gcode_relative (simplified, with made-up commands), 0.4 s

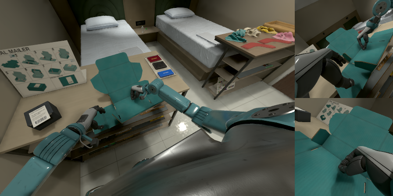R 534 -131 16, 3 35 -93, 96 24 12, 0, tips 14 48 122, 21 51 126, 4 45 120. L 424 75 98, 20 -26 -94, -90 33 -29, 58, tips 15 -10 125, 21 -83 126, 4 -83 125. Base. Head -27 53. Camera 129 -33 563, 53 -27 -80, -45 -89 0

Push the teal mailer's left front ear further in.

T2 G91 G1 X-8.7 Y-3.2 Z-49.0 A3.9 B-2.3 C-2.1 S57.6
